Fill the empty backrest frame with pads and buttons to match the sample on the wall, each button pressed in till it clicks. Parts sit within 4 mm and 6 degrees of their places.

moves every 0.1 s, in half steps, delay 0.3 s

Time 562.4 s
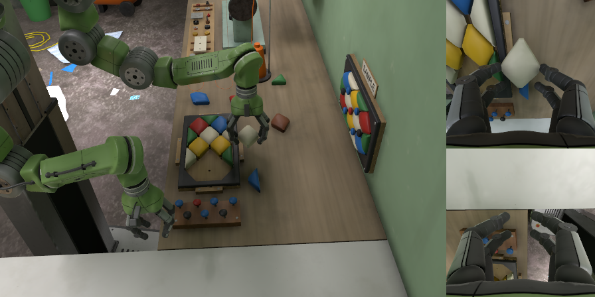C542 R448701408510600498400510502034t518475646i518525647m482525647r482475647e369658422 L508701489501599489600499495061t518538647i518461647m482466646r482534646e435648510

L422518482500496504500i500507499
L453524488t500496500i500506500m500499500r500500499
L479524496i500504500r500502501
L493516499t500497500m500497501r500503501
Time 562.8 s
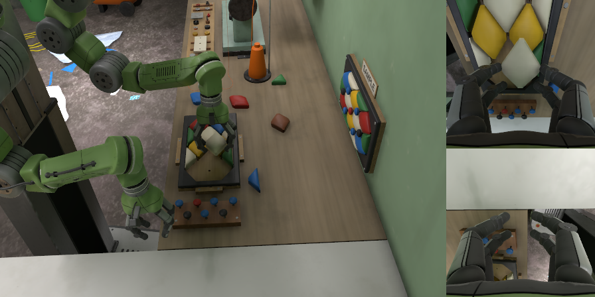C542 R448701408510600498400510502034t518475646i518525647m482525647r482475647e369658422 L484703483501599490600499499060t518538647i518462646m482468646r482532646e413652513

Li500504500
L500502500m500498500r500502500
Li500503500
Lt500498500
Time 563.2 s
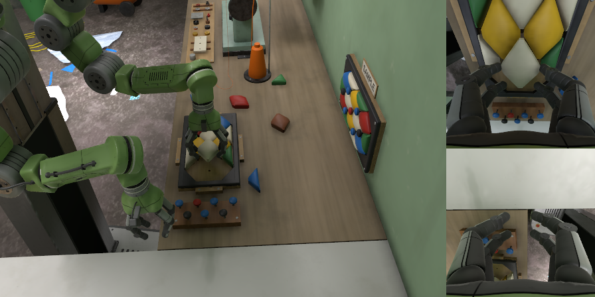C542 R448701408510600498400510502034t518475646i518525647m482525647r482475647e369658422 L480707482500599490600500499061t518538647i518461647m482467646r482533646e408653515

Lt500497499i500506499m500501500r500499500
Lt500494499i500509499m500505500r500495500
Lt500493499i500510498m500506499r500494499
hold
L501506497502498499500t500495500i500507500m500501500r500499500
